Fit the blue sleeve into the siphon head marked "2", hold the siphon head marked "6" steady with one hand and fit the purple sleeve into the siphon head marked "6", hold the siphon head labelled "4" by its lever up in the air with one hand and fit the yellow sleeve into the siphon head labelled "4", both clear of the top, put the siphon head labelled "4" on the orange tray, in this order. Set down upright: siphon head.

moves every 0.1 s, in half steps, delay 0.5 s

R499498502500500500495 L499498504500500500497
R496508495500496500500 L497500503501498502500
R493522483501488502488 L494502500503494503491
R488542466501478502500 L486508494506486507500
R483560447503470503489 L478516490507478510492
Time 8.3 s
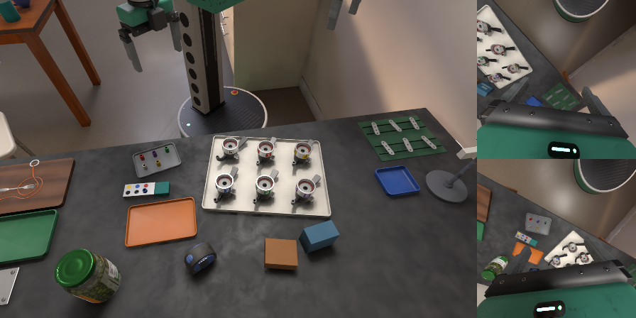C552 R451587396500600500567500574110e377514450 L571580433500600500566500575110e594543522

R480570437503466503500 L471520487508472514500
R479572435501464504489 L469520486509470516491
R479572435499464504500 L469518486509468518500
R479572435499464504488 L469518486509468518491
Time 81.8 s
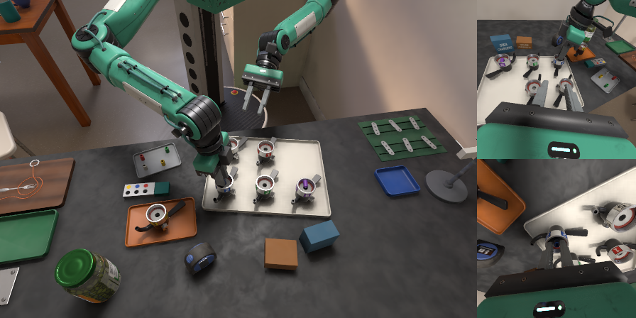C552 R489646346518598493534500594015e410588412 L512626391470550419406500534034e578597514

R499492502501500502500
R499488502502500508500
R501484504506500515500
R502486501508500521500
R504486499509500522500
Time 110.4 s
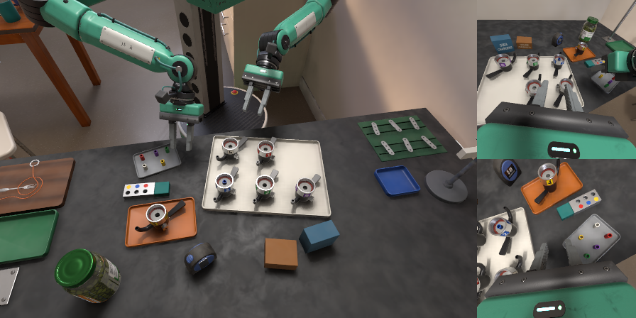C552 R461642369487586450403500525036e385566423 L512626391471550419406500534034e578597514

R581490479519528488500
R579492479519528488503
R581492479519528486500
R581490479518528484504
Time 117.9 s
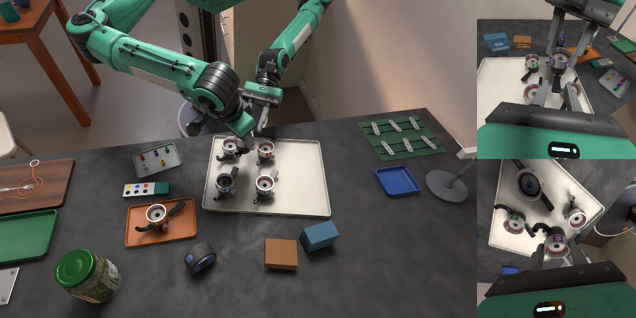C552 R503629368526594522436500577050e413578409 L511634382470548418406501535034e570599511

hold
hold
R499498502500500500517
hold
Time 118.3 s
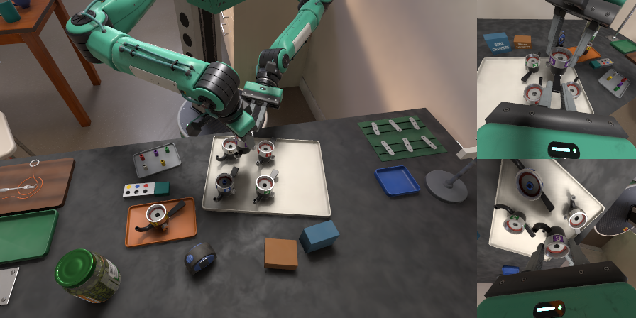C552 R503629368526594522436500577050e413578409 L512634382470548418406500535017e570598511

L499496502
Le496490495
R501486504
R501470504
R497456503498500501487
R488450503497500503500
R467462508494500508479
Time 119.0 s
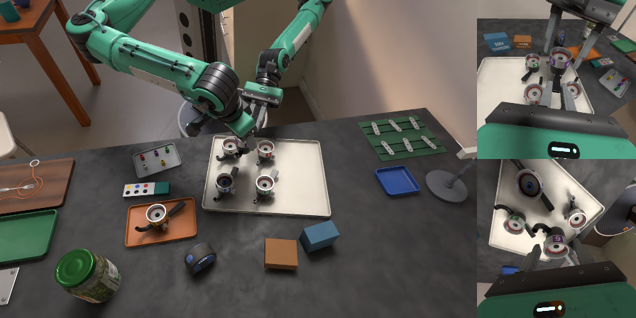C552 R503629368526594522436500577067e413578409 L512634382470549418406501535017e570598510

R437486512493500510500
R413502515491500511495
R397506517489498512500
R391504519489498512500
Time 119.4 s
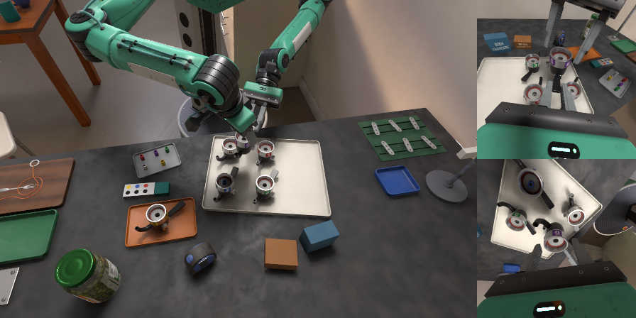C552 R503623368526594521436500577054e412576409 L512634382470549418406500535017e570597510

R390500522491500511500
R390502522489500513500
R391506519489500513500
R395518518489500513500
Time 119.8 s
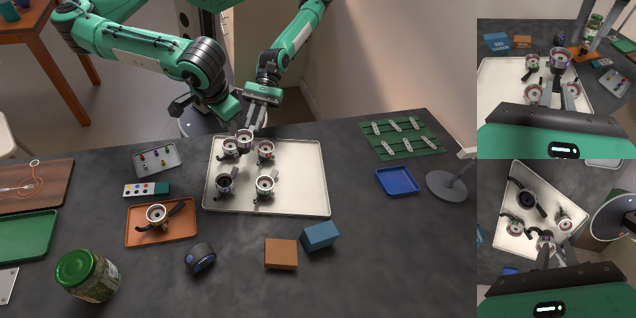C552 R485621371517597514436500577029e399571414 L511634382470549418406500535017e570597510

R397536517487500514500
R409554516487500514500
R423572514489500513500e476482526
R439582511489500513500
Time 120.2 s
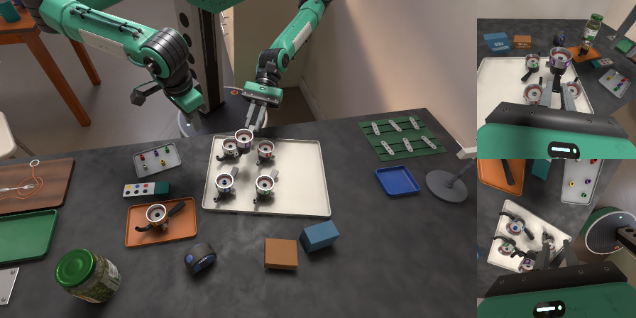C552 R462622375508599506436500577029e382563425 L511634382470549418406500535017e570597510

R450582508489500512500
R465572508493500510500
R483556505494500508500
R495540504
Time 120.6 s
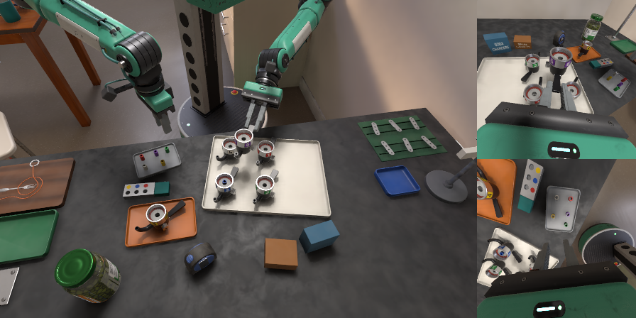C552 R442633378498600498436500577029e373555435 L511634382470549418406501535017e570597510

R499526502
R499514502
hold
hold
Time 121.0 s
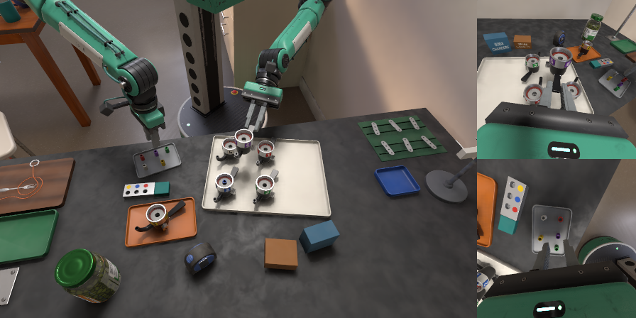C552 R434649379490599492436500577029e373555434 L511634382470549418406501535017e570597510

hold
hold
hold
R501502502
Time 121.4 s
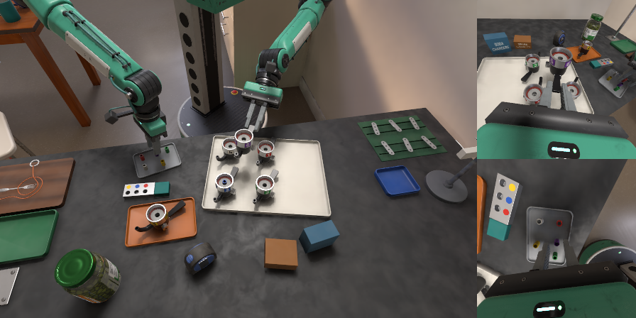C552 R434654379489599491436500577029e374556433 L511634382470549418406500535017e570597510

R501508502
R501512502
R499510502498500501500
hold
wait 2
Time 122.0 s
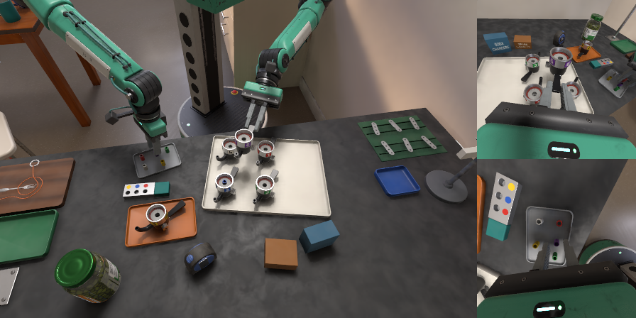C552 R434655379489599491436500577029e374556433 L512634382470549418406500535017e570597510

R501498502500500500472
hold
hold
hold
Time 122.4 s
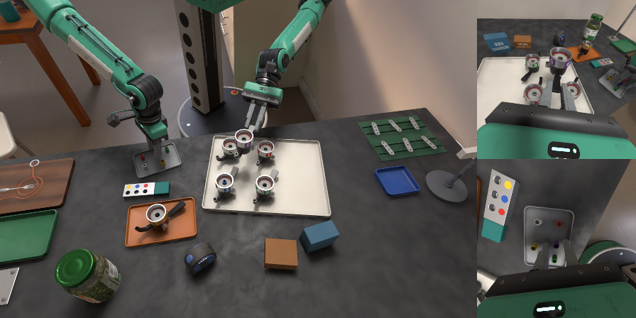C552 R434656379489599491436500577029e375556432 L511634382470549418406500535017e570597510

hold
hold
R505472503
R515446500
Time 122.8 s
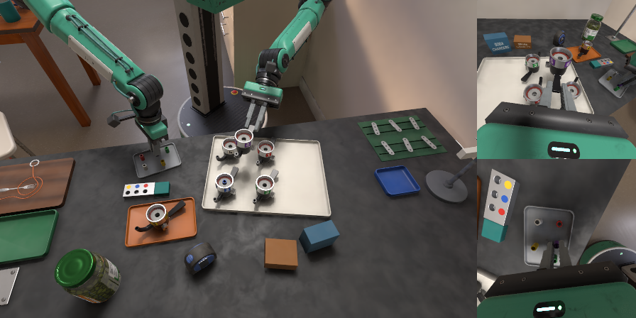C552 R434656379489599491436500577011e375557432 L511634382470549418406500535017e570597510

R541432497
R567430493
R584432488
R588436487
R592442488
R595444489
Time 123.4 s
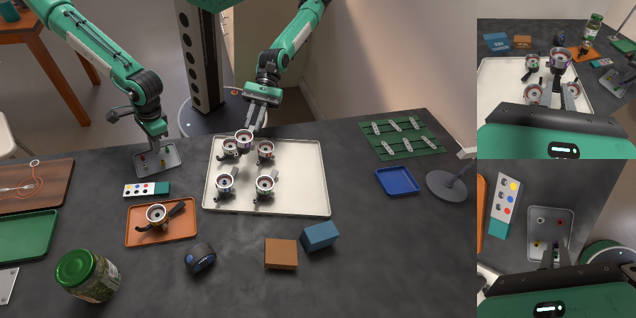C552 R438647379489599491436500577011e374556433 L511634382470549418406501535017e570597510

R597448489498500501500
R597450489
R596450487e588528452
R596450487e588524458
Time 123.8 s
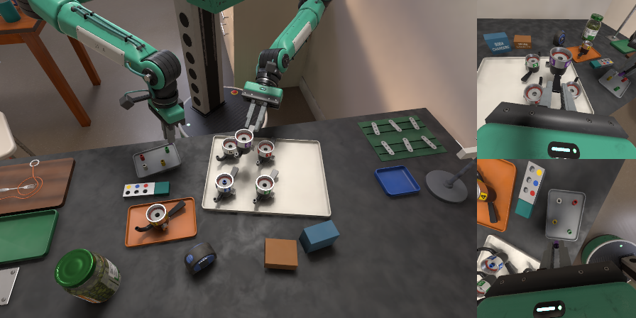C552 R457634375489599491436500577011e383564424 L511634382470549418406500535017e570597510

R597448489e595520460
R593454490e592518467
R583462491e586510473
R567476493
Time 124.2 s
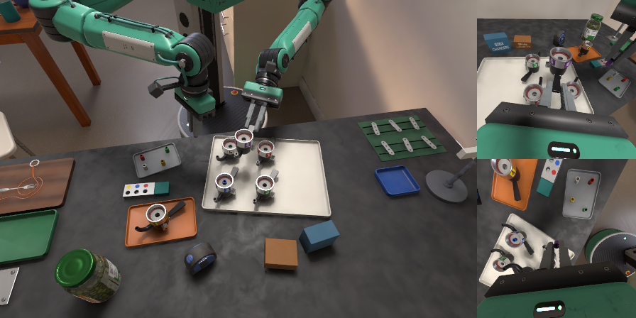C552 R477624372489599491436499577011e399572414 L512634382470549418406500535017e570597510

R541500497
R521522500
R507528502
R501520502
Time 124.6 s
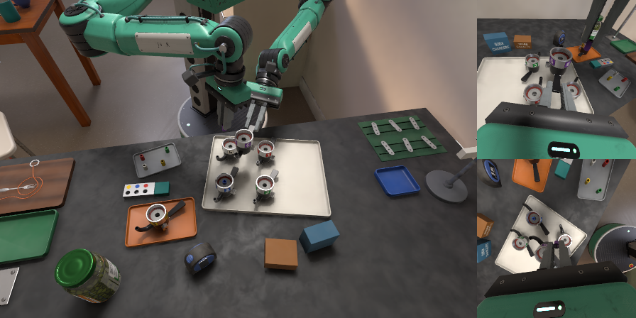C552 R495615369489599492436499577011e418575407 L512634382470549418406500535017e570597510

R499510502
hold
hold
hold
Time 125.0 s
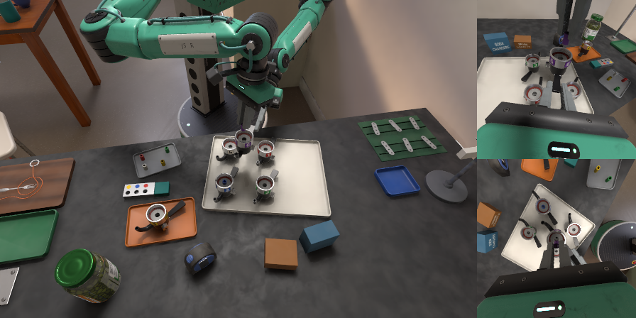C552 R503617368489599491436500577011e424577405 L512634382470549418406500535017e570597510

hold
R501504504
R501514504502500501500
R501518504
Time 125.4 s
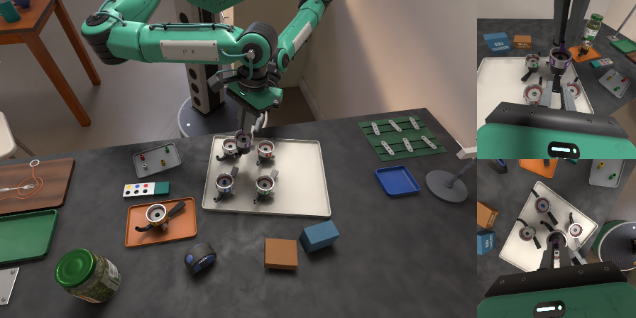C552 R503620367489599491436500577011e423577405 L512634382470549418406500535017e570597510

R501514502
R499508502
R499504504
hold
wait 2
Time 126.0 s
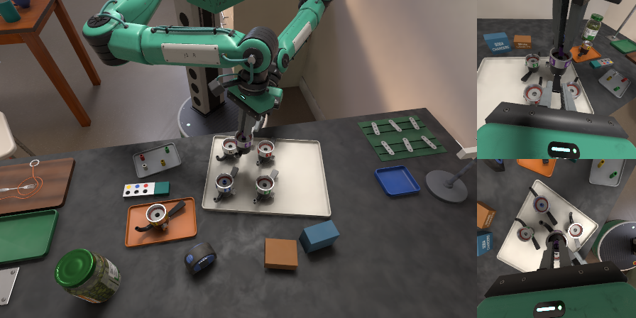C552 R503623367488599492436498577011e424578405 L512634382470549418406500535017e570597510

hold
hold
hold
hold
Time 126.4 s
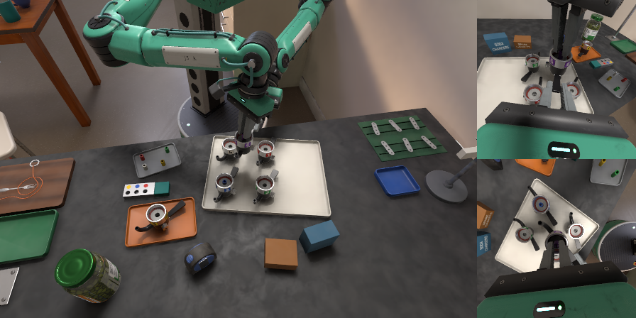C552 R503624368488599492436498577011e424579406 L512634382470549418406500535017e570597510

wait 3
R499498502
R499500502
R499502502
R501504502501500498500
R501504502503500497500
R499506502504500499500
R499506502504500499500
hold
hold
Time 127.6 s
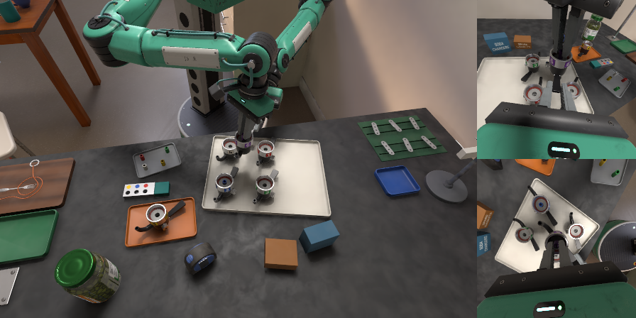C552 R503625367489599493436498577011e423579406 L512634382470549418406500535017e570597510

hold
hold
hold
R501498502496500501500
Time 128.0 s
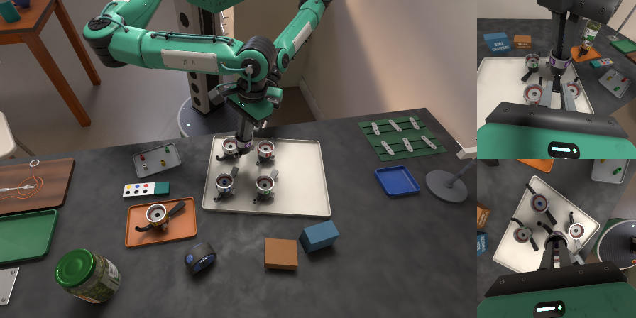C552 R503626367490599495436497577011e423579406 L512634382470549418406500535017e570597510

R501500504494500502500
R501502504
R499504504
hold
R501500502498500501510
R501498502498500501505
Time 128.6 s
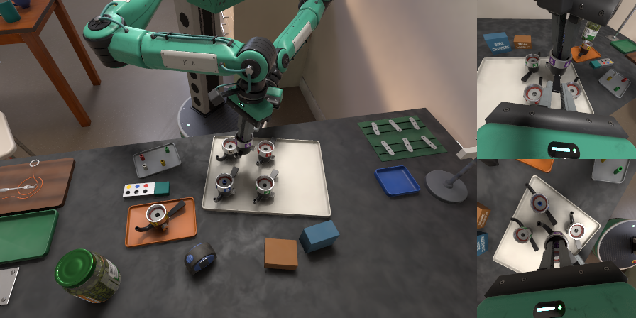C552 R503627367490599493436498577011e423579406 L512634382470549418406500535017e570597510

hold
R499496504500500500497
hold
hold
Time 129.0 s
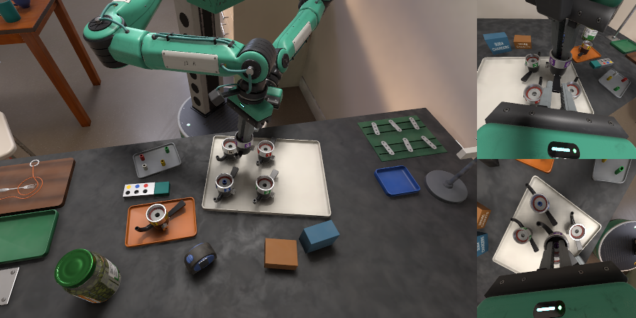C552 R503628367489599492436499577018e423580406 L512634382470549418406501535017e570597510

hold
hold
R501486502
R501474502503500497500
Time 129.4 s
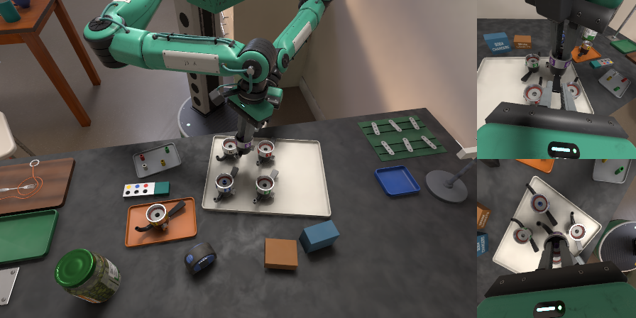C552 R503627367489599492436499577015e423580406 L511634382470548418406500535017e570597510

R501478502509500489500
R499490502516500483500
R499496502521500479500
R499498502522500475500
R501496504523500472500
R499494504522502475500
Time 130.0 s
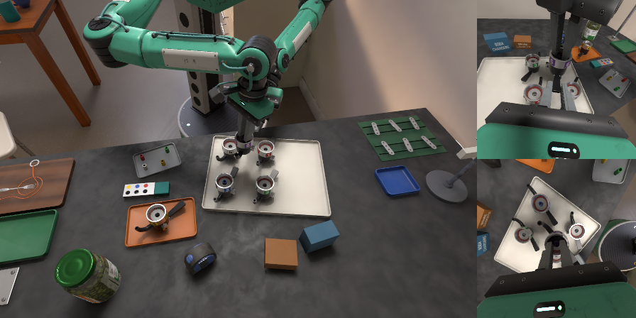C552 R503625367491599494436499577015e423579406 L512634382470549418406500535017e570597510

R499494504519502478500
R501494504517500480500
R501496502513500486500
R499496502508500491540
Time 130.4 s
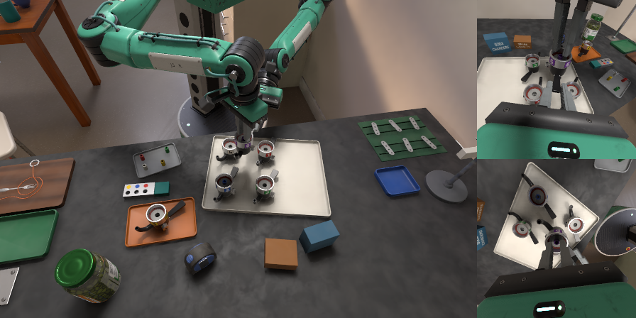C552 R503624368511599511435498576015e418580407 L511634382470549418406500535017e570597510

R499496504505500494540
R501496504501500498535
hold
R501498502
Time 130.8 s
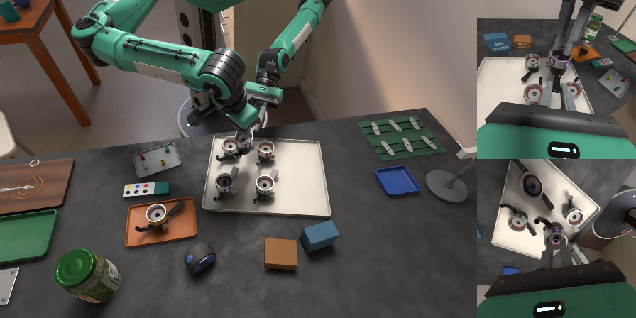C552 R503623368524595522436498576015e415580408 L511634382470549418406501535017e570597510

R499498502
R499500502
R499510504
R499522504e504504499
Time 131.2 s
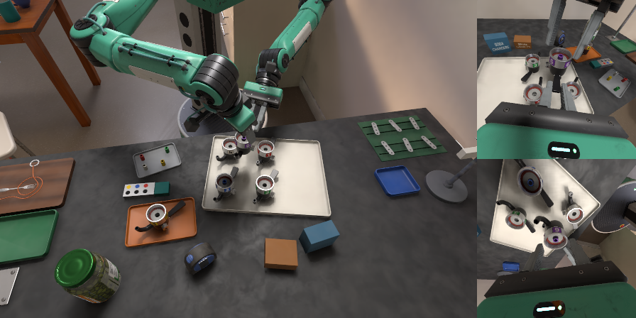C552 R504623368527593525435498576060e414581409 L511634382470549418406500535017e570597510

R499526504e504504499
R499520504e504504499
R499512504
hold
